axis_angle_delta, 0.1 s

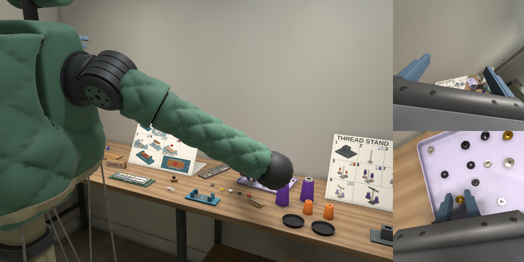R 826 -467 20, 55 -17 -82, -29 -96 0, 25. L 759 457 679, 71 -69 -13, -63 -71 33, 110. Base. Camera -615 -808 711, 87 39 -29, 41 -91 -1

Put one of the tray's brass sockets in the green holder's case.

right position: 0.0 0.0 0.0; gripper: 0.0
left position: 0.0 0.0 0.0; rotation: -0.45 -0.89 -0.02 0.1
base: 0.0 0.0 0.0
